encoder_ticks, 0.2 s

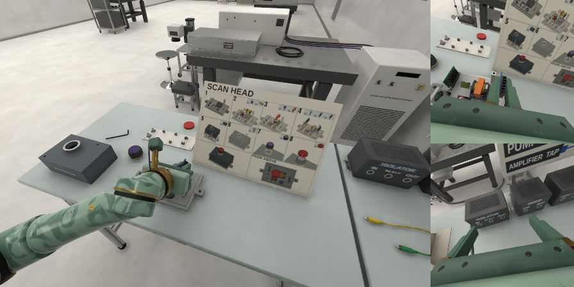R joints 77 106 -84 119 58 -46 -111, 431 -567 187, 72 -26 -65, -34 -94 0, 110. L joints 36 39 -55 135 33 -95 -96, 466 118 123, 80 -20 -57, -24 -97 0, 11. Torso joints 351. Base. Camera 143 5 532, 72 5 -69, 7 -100 0
2923,3258,1087,3407,2713,1527,790,110,2460,2489,1417,3583,2419,963,955,11,351,0,0,2048

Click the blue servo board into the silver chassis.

2923,3258,1087,3408,2713,1527,791,110,2427,2491,1385,3568,2348,1003,961,0,351,0,0,2048
